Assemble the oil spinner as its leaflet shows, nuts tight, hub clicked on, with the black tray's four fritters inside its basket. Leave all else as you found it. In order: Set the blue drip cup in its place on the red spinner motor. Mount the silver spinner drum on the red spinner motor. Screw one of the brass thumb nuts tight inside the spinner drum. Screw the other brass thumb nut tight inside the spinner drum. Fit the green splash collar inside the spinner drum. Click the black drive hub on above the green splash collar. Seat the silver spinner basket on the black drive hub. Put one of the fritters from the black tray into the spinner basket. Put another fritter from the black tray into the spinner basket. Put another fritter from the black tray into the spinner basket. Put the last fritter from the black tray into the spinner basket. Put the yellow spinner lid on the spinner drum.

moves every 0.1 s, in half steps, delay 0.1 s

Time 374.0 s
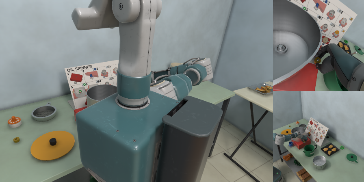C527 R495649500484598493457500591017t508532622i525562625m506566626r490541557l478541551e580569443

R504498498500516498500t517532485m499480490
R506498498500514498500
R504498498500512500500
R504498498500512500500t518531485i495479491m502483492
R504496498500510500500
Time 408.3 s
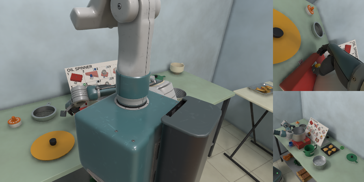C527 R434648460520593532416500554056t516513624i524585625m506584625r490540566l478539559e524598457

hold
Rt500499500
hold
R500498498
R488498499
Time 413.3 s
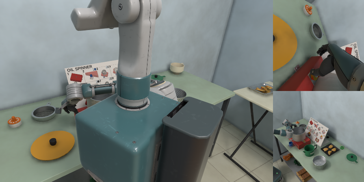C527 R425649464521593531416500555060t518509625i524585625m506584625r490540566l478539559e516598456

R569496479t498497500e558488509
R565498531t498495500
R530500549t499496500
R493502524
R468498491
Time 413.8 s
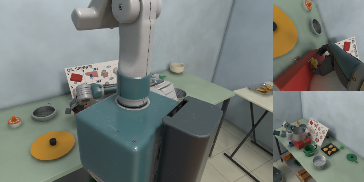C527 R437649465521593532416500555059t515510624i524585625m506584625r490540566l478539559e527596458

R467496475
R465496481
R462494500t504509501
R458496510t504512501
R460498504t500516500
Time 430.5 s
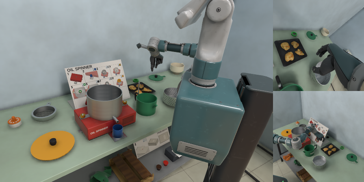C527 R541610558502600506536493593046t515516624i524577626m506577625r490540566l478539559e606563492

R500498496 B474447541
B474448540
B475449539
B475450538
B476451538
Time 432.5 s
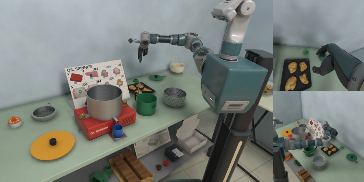C527 R519610599499600507497493600046t515516624i524577626m506577625r490540566l478539559e604563564

hold
R502500498
R502510500e498512500
R502524500e498526500
R502538498e498540500
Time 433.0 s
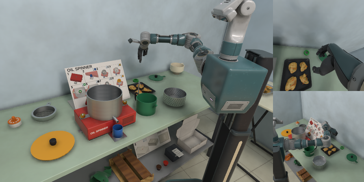C527 R518611599499600507497493600046t515516624i524577626m506577625r490540566l478539559e604563564

R502548498e498546500
R502558498e498550500
R502556498e498550500
R502548498e498550500
R502544496e500550500
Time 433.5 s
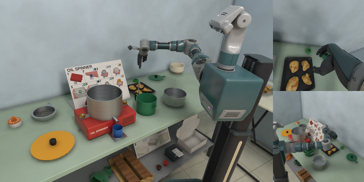C527 R518624599499600507497493600046t515516624i524577626m506577625r490540566l478539559e603574564

R502546498e500550500
R502546498e498550500
R502548498e498550500
R502546498e498550500
R502542498e498550500
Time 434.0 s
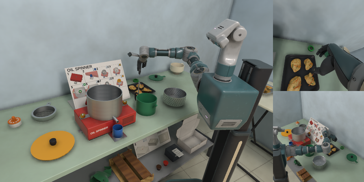C527 R518636599499600507497493600046t515516624i524577626m506577625r490540566l478539559e603587564

R502532498e498548500
R502518498e498530500
hold
hold
hold
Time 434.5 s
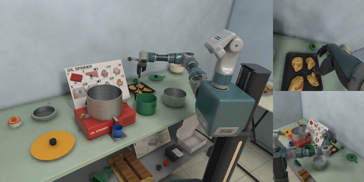C527 R518643599499600507497493600046t515516624i524577626m506577625r490540566l478539559e604596564

hold
R499504516500504502500t500497500i500503499m500503500
R496508536498508502500t500491500i500508499m500509500
R494514556498514504500t500489500i500510500m500511500
R493516570498518504500t500492500
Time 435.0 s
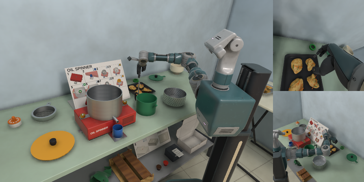C527 R518644603499600506499494600052t515513624i524580625m506580625r490540566l478539559e602596564

R490520587498522506500
R488522599496524506500
R488526601496524508500i500501500
R490530593498522508500
R493536572500520506500
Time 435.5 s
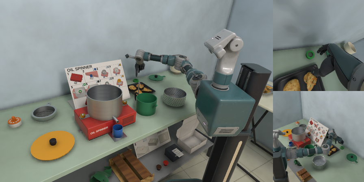C527 R515650625495600503518498598067t515506624i524588626m506588625r490540566l478539559e590603564

R496540550500516504500
R499536526
R500528508502504502500
R502516498
hold
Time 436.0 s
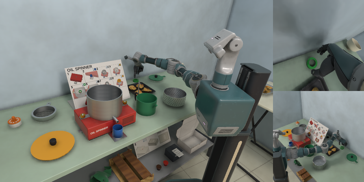C527 R513659637492600502529500596068t515505624i524588626m506588625r490540566l478539559e579609562

R502500498
hold
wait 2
R504512498
R504528498
R504542498
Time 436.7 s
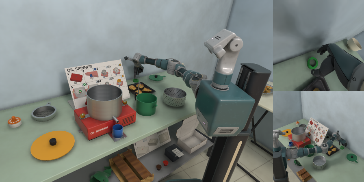C527 R513661637492600503529499596068t515505624i524588626m506588625r490540566l478539559e579610562

R504544498
R504536498
R502526498
R502514498
hold
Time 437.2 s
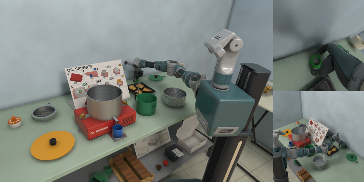C527 R513670637492600503529500596068t515505624i524588626m506588625r490540566l478539559e578612562

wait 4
R504496498
hold
hold
hold
Rt500506500i500495500m500494500
Rt500512500i500489500m500489500
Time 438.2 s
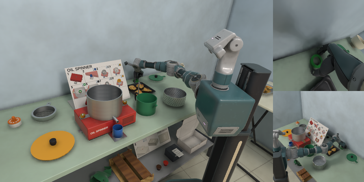C527 R514671637492600503529499596068t515505624i524588626m506588625r490540566l478539559e578612561

Rt500512500i500489500m500488500
Rt500511500i500489500m500489500
Rt500502500i500499500m500499500
Rt500508499i500499499m500499499r500500498l501500498
Rt501514498i499497499m500497499r500500497
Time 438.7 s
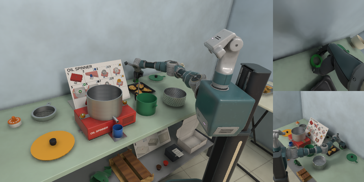C527 R514671637492600503529499596049t515514625i524578626m506578625r490540566l478539559e578612561

Ri499495499m500495499l501501497
R502490496t501514498i499491499m500491498r500500497
R502476496500498500500r500500497l501500498
R501462486500492500500l500500498
R501450472500486502500r500500497l500500498
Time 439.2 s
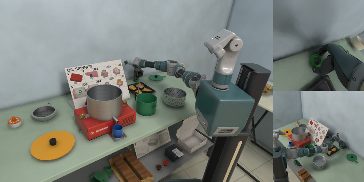C527 R513668637492600503528499596047t515516624i524578625m506578625r490540561l479540556e578612562

R498444450500482502500
R497438428498478500500r500501497l500501498
R492440410498472500500
R492444400500470500500
R489448394500470500500r500501498l500501498
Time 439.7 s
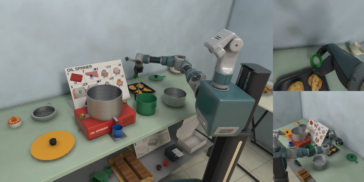C527 R512654621491600501509499600047t515516624i524578625m506578625r490541558l478541553e591602564

R489450392498470500500e540480500
R489454390498470500500e530490501
R489456390498468500500r499502499e526490499
R489458390498468500500
R489458390498470498500
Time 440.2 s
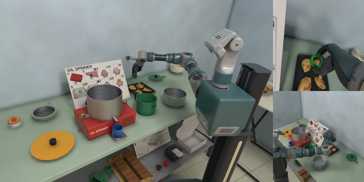C527 R509643595491600500483499599047t515516624i524578625m506578625r490542556l478542551e601596564

R485458389498470500500
R481460389498470500500
R479460391498468500500
R475460391498468500500
R469460393498470500500
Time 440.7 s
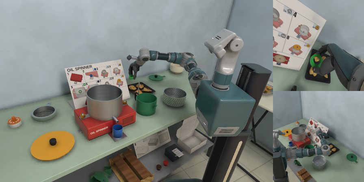C527 R505633567492600497458499591047t515516624i524578625m506578625r490543556l478542551e601596564

R465460395500470500500
R461460396500470500500
R460460398500470500500
R454460400500470500500
R452460402500470500500e401528474
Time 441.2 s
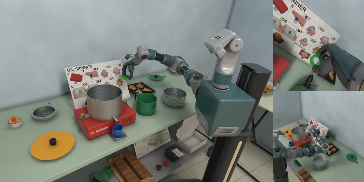C527 R495623541493600495436499577047t515516624i524578625m506578625r490543556l478542551e585604563

R448460402500470500500e403520468
R446462402500470500500
R446468402498470500500
R444472402498470500500
R444478402500470500500
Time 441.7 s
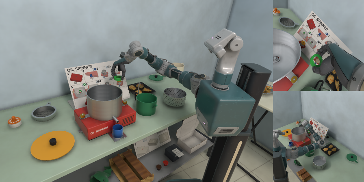C527 R481614517495600493418500557047t515516624i524578625m506578625r490543556l478542551e559610554

R444488400500470502500
R444504400500470502500
R446522404500470502500e448508452
R454546418500470500500e466520465
R467568439500472502500e487530483
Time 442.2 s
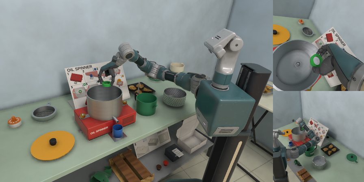C527 R466615492497600492406500533047t515516624i524578625m506578625r490543556l478542551e540611540

R480580463498476502500e506538500
R493576480498482502500e519532513
R500562492498488500500e519526513
R502546498
R502528498
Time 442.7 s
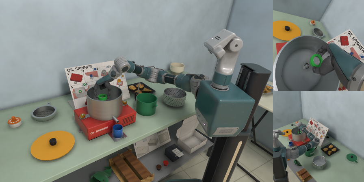C527 R462633486499600491401500517047t515516624i524578625m506578625r490543556l478542551e540618539

hold
R502502498
hold
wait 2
R512510489502500500500
R519520479504500500500
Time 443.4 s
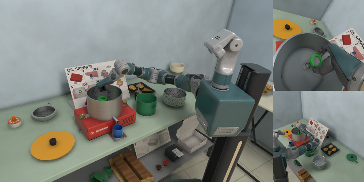C527 R462636486499600491401500517047t515516624i524578625m506578625r490543556l478542551e541620540

R523534475
R519536477
R513536485502500500500
R506528494
R502516498
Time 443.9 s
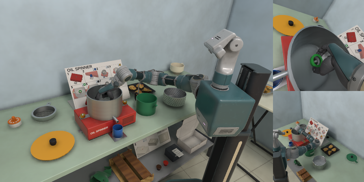C527 R466644481499600494401500517047t515516624i524578625m506578625r490543556l478542551e542623540

hold
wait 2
R502500498
R502504498
R502506498
R502508498
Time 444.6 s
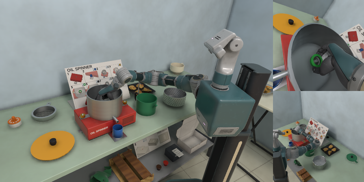C527 R466646481499600494401500517047t515516624i524578625m506578625r490543556l478542551e543625540

R502510498
R504512498
R504512500
R502512500
R502510498
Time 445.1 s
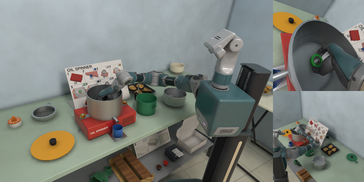C527 R466649481499600494401500517047t515516624i524578625m506578625r490543556l478542551e544626540

R502512498
R502498498
hold
hold
hold
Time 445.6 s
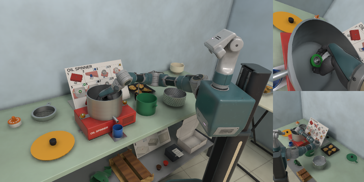C527 R466649481499600494401500517047t515516624i524578625m506578625r490543556l478542551e544626540

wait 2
Rt500509499i499496500m500496500
Rt500502500i500499500m500499500
Rt500499500i500501500m500501500
Rt500498500i500501500m500501500
Rt500498500i500502500m500502500
Rt500498500i500503500m500503500
Rt500493500i500507500m500507500r500498502l500499502
Rt500492500i500507500m500508500r500499504l500499503
Rr501497505l501498506
Rt500497500i500503500r500499506l501499504
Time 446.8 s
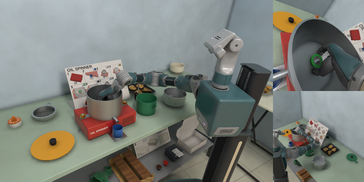C527 R466649481499600494401500517065t515507624i524587625m506587625r490542558l478541553e544626540

Rl500500503
Rr500500504l500500502
Rr500500502
R502496498r500500502
R502490498r500500502l501500501
R502476498
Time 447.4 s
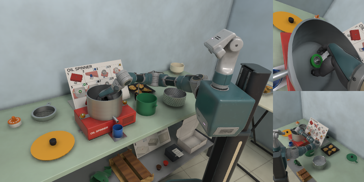C527 R466649481499600494401500517068t515505624i524588625m506588625r490540565l478540558e544626540

R502462498
R502444500l500499501
R504428504498502502500
R507410512494508506500
R509402528490512508500
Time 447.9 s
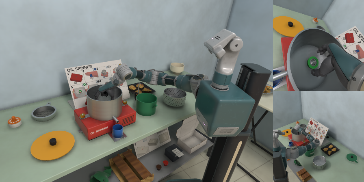C527 R466638482498600493402500518068t515505624i524588625m506588625r490540566l479539559e542622539

R514402547488512509500
R519410567488512507500
R524422583488514509500e548470544
R524434593488514509500e562472551
R526446601490514508500
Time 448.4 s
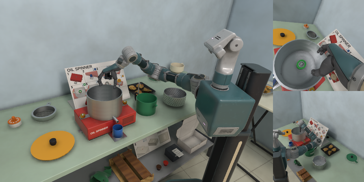C527 R469616495490598484404495528068t515505624i524588625m506588625r490540566l479539559e547615546

R529456605490514508500
R529466607488512509500
R529472609488512509500
R531476609488514509500
R531480609488514509500
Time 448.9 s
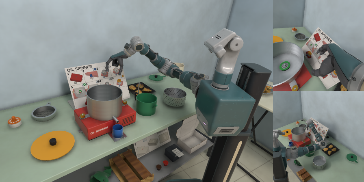C527 R476605521481595476409491540068t515505624i524588625m506588625r490540566l479539559e566609558

R531482611488514509500
R529484613488514509500
R529486613490514508500e585464512
R531486611490514508500e574468509
R531486611488514509500
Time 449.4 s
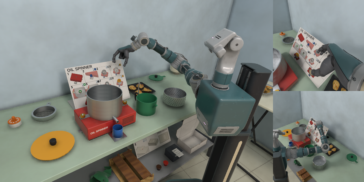C527 R482601550470590469415490551068t515505624i524588625m506588625r490540566l479539559e589601564

R531486611488514511500
R529492611488514509500
R529500611488514509500
R529510611488512509500
R531522609490514508500
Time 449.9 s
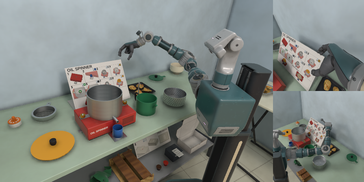C527 R489599578460584464422490562068t515505624i524588625m506588625r490540566l479539559e601596564

R529536603490514508500
R528552597490514508500
R524568587488514509500
R521582575488514509500
R519594561488514509500
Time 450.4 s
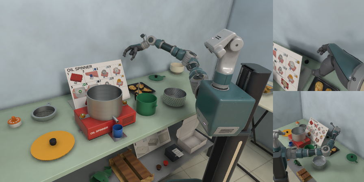C527 R495609604450577461431491571068t515505624i524588625m506588625r490540566l479539559e606595564

R516602549490514508500
R514606537490514508500
R511610528490514508500
R509610520488514509500
R507604514490512508500
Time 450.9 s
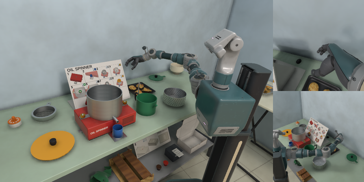C527 R499635617439569460440493580068t515505624i524588625m506588625r490540566l479539559e607599564

R504590506492510506500
R502574500492510504500
R504556498494508504500
R502540498496506502500
R500518498e496534498
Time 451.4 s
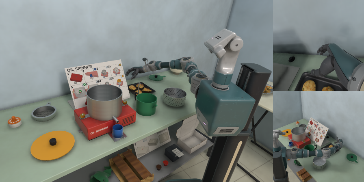C527 R499657620432562461448496585068t515505624i524588625m506588625r490540566l479539559e604605565

R502506496
R504498496500500500500
hold
R502496496
hold
